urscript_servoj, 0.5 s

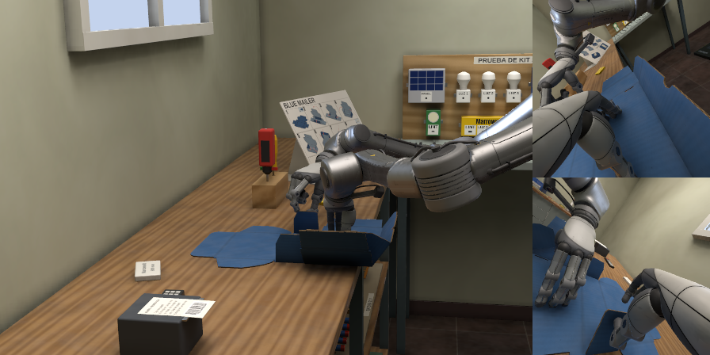R joints 41 25 -24 83 71 -55 -33, 759 -81 63, 21 36 -91, 46 79 42, 17, tips 16 30 121, 17 79 123, 6 47 80, -11 44 72. L joints 60 39 -68 95 82 -48 -21, 642 26 16, 2 -4 -100, -17 98 -4, 104, tips 9 10 133, 25 -112 135, 7 -113 136, -11 -113 132. Torso joints 719. Base. Camera 425 1776 566, 22 -95 -21, -98 -22 -3
servoj([0.7200, 0.4431, -0.4137, 1.4403, 1.2458, -0.9531, -0.5807]) # right
rq_move(214) # right
set_thumb([0.016, 0.030, 0.121]) # right
set_index([0.017, 0.079, 0.123]) # right
set_middle([0.006, 0.047, 0.080]) # right
set_ring([-0.011, 0.044, 0.072]) # right
servoj([1.0497, 0.6874, -1.1877, 1.6573, 1.4357, -0.8312, -0.3580]) # left
rq_move(0) # left
set_thumb([0.009, 0.010, 0.133]) # left
set_index([0.025, -0.112, 0.135]) # left
set_middle([0.007, -0.113, 0.136]) # left
set_ring([-0.011, -0.113, 0.132]) # left
set_torso([0.719])
set_base([0.000, 0.000, 0.0000])

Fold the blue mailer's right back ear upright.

servoj([0.7345, 0.3692, -0.4647, 1.3885, 1.1689, -0.9037, -0.5539]) # right
rq_move(200) # right
set_thumb([0.015, 0.024, 0.123]) # right
set_ring([-0.011, 0.043, 0.072]) # right
servoj([1.0512, 0.6697, -1.2038, 1.6291, 1.4376, -0.8450, -0.3632]) # left
rq_move(3) # left
set_thumb([0.010, 0.005, 0.135]) # left
set_middle([0.005, -0.115, 0.137]) # left
set_base([0.000, 0.000, -0.0006])
